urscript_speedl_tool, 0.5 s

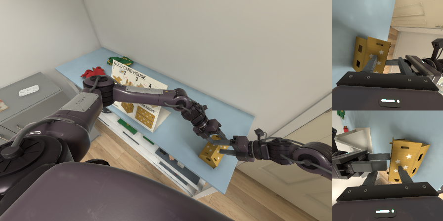R 239 544 222, -68 65 34, 58 76 -29, 60. L 242 547 254, 68 66 -34, 59 -75 -29, 61. Base. Camera 1475, 0 78 62, 100 0 0

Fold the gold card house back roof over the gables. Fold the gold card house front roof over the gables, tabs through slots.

speedl(in_tool([-0.001, -0.002, -0.022, 0.00, 0.00, 0.00]), a=5) # right
rq_move(117) # right
speedl(in_tool([-0.001, 0.002, -0.021, 0.00, 0.00, 0.00]), a=5) # left
rq_move(115) # left
set_base([0.000, 0.000, 0.000])
